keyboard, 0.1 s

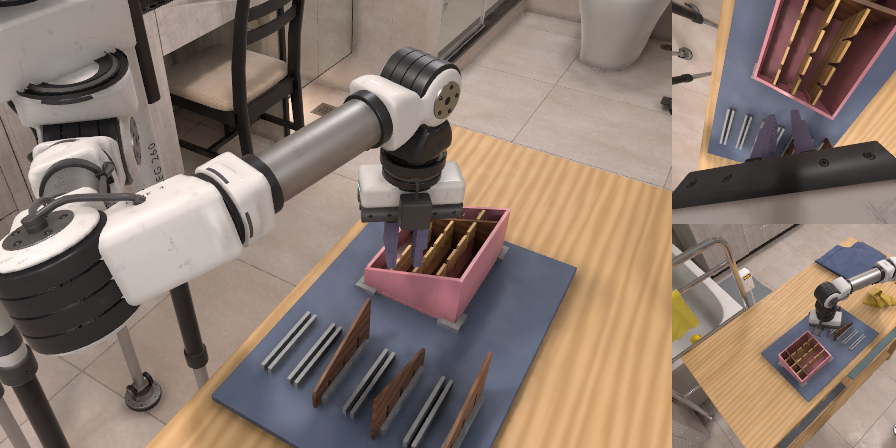R 82 523 562, 0 100 0, 100 0 7, 20. Camera 640, 0 64 76, 100 0 0

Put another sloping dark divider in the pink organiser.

> a14 f1 s17 e8
